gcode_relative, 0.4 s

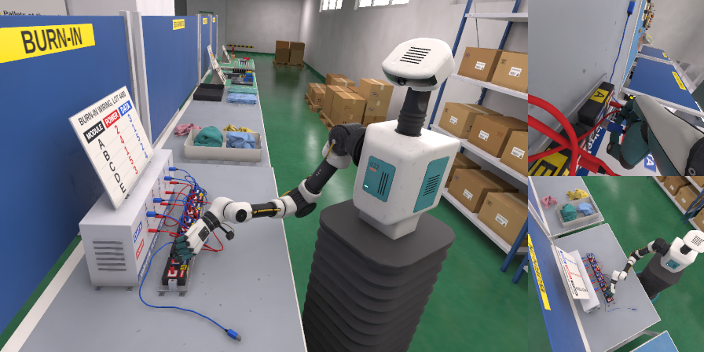R 552 -341 920, 80 -39 -46, 43 90 -1, 4, tips 18 33 107, 18 58 109, 6 45 62, -10 43 55, -22 42 50. Base. Camera 782 466 1619, -51 -73 -44, -84 54 8

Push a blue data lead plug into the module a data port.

G91 G1 X0.3 Y-0.2 Z-7.1 A0.1 B-0.1 C0.4 S0.0
M100 (thumb) 0.6 1.1 -1.0
M100 (index) 0.3 -0.8 -0.8
